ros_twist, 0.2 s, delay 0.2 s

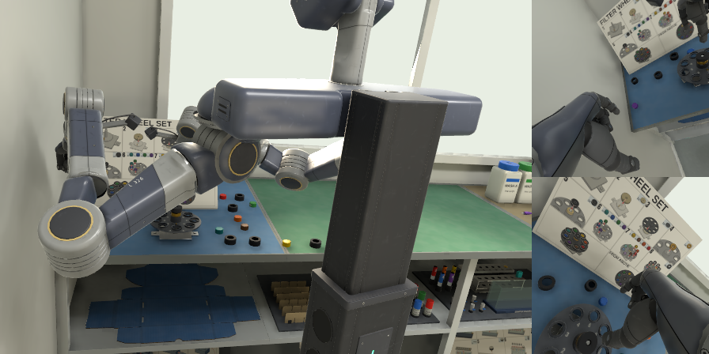R 550 139 139, 0 0 -100, 97 -24 0, 50, tips 15 2 125, 15 90 127, 6 43 74, -10 40 66, -21 39 59. L 372 421 217, 0 0 -100, -100 0 0, 54, tips 15 1 124, 15 -94 125, 6 -43 75, -10 -40 66, -21 -39 59. Base. Camera -666 556 613, 82 -48 -32, -47 -88 11

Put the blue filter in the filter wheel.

right_twist: {linear: {x: 0.088, y: -0.036, z: -0.169}, angular: {x: 0.02, y: 0.00, z: 1.08}}
right_gripper: {position: 0.028}
right_thumb: {thumb_x: 0.000, thumb_y: 0.015, thumb_z: 0.000}
right_index: {index_x: 0.000, index_y: -0.045, index_z: 0.001}
right_middle: {middle_x: 0.000, middle_y: 0.000, middle_z: 0.000}
right_ring: {ring_x: 0.000, ring_y: 0.000, ring_z: 0.000}
right_little: {little_x: 0.000, little_y: 0.000, little_z: 0.000}
left_twist: {linear: {x: 0.000, y: 0.000, z: 0.000}, angular: {x: 0.00, y: 0.00, z: 0.00}}
left_gripper: {position: 0.055}
left_thumb: {thumb_x: 0.000, thumb_y: 0.000, thumb_z: 0.000}
left_index: {index_x: 0.000, index_y: 0.000, index_z: 0.000}
left_middle: {middle_x: 0.000, middle_y: 0.000, middle_z: 0.000}
left_ring: {ring_x: 0.000, ring_y: 0.000, ring_z: 0.000}
left_little: {little_x: 0.000, little_y: 0.000, little_z: 0.000}
cmd_vel: {linear: {x: 0.000, y: 0.000}, angular: {z: 0.00}}
